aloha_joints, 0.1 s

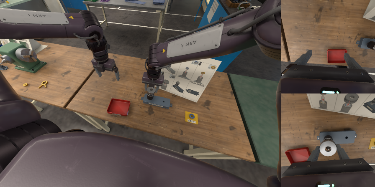R joints 125 -12 -138 86 -35 37 -171, 491 52 990, 0 0 -100, 4 -100 0, 56. L joints 134 51 -139 104 -72 22 135, 477 320 1047, 0 0 -100, 0 -100 0, 110. Torso joints 778. Base. Camera 126 22 1477, 54 15 -83, 26 -96 0
[2.331, 0.899, -2.426, 1.814, -1.251, 0.376, 2.350, 1.00, 2.179, -0.202, -2.415, 1.496, -0.616, 0.653, -2.988, 0.51, 0.778, 0.000, 0.000, 0.000]

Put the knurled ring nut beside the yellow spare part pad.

[2.318, 0.881, -2.411, 1.816, -1.247, 0.380, 2.368, 0.64, 2.235, -0.158, -2.387, 1.526, -0.651, 0.688, -2.937, 0.42, 0.778, 0.000, 0.000, 0.000]
